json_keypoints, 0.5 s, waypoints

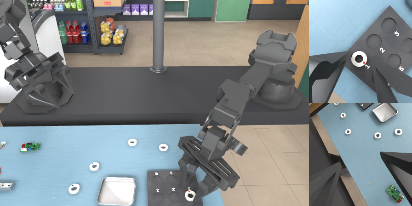R 342 -277 162, 15 54 -83, 94 -35 -6, 66. L 539 49 24, 17 -28 -95, -86 -51 0, 38. Camera 872 -45 488, -84 2 -55, 2 100 0
{"right": {"points": [323.9, -342.0, 261.5, 301.6, -262.4, 164.5, 382.1, -292.3, 159.6]}, "left": {"points": [519.2, 82.2, 137.1, 514.2, 34.3, 23.4, 564.3, 63.7, 23.6]}}

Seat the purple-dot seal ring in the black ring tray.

{"right": {"points": [324.0, -342.2, 261.4, 301.7, -262.6, 164.3, 382.2, -292.5, 159.5]}, "left": {"points": [486.5, 83.3, 154.8, 480.6, 29.4, 43.9, 532.5, 55.3, 43.7]}}
